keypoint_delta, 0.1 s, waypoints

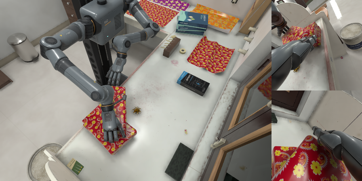R -101 785 253, 11 97 -23, 5 -23 -97, 0, tips 66 95 80, 27 83 105, 6 85 111, -16 79 106. L -120 798 638, -2 100 -6, 31 6 95, 27, tips 58 -103 74, 33 -142 96, 6 -151 101, -22 -143 97. Camera 1759, 0 84 55, 100 0 0

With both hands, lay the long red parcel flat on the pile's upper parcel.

R478500461503500498506500498t499502499i498480491m500500500r500500500 L461500451496501506501499490t500500500i500500500m500486481r499495495
